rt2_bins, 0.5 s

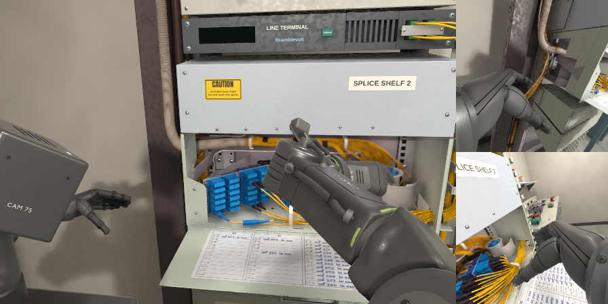R 382 -436 140, 84 -10 -54, -4 -99 11, 61, tips 13 -11 103, 13 89 104, 5 37 62, -8 34 56, -18 32 53. L 467 63 10, 5 -89 -46, -95 10 -28, 81, tips 13 10 103, 18 -89 104, 3 -89 105, -11 -90 102, -24 -88 86. Camera -257 -323 397, 94 17 -30, 17 -99 -3

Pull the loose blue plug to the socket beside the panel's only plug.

0 131 154 117 123 144 193 64 128 128 128 128 128 128 128 128 128 128 128 128 129 128 127 128 128 128 128 128 128 0 128 128 128 128 128 128 128 128 128 128 128 128 128 128 128
